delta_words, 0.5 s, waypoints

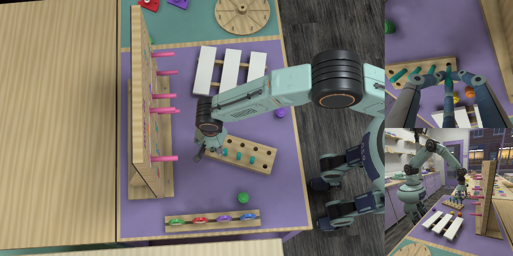R -14 1274 417, 0 100 0, -55 0 84, 7, tips 0 -13 144, 10 6 144, -9 5 144. Base. Camera 1368, -6 94 35, 100 6 0

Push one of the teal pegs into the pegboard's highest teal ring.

R left 14 up 106 away 49 tipaway 8 ccw 7 tipleft 27 open 6t500520487i474485479m525486480
